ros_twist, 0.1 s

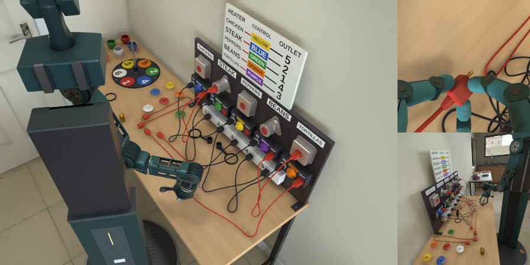R 39 -313 60, 61 -5 -79, 65 -54 54, 22, tips 0 -22 151, 13 7 152, -18 11 151. Base. Camera -791 -232 1308, 67 -11 -73, -15 -99 1

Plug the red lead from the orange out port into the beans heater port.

twist: {linear: {x: -0.020, y: -0.034, z: 0.000}, angular: {x: -0.10, y: -0.14, z: -1.22}}
gripper: {position: 0.007}
thumb: {thumb_x: 0.000, thumb_y: 0.000, thumb_z: 0.000}
index: {index_x: 0.000, index_y: 0.000, index_z: 0.000}
middle: {middle_x: 0.000, middle_y: 0.000, middle_z: 0.000}
cmd_vel: {linear: {x: 0.000, y: 0.000}, angular: {z: 0.00}}
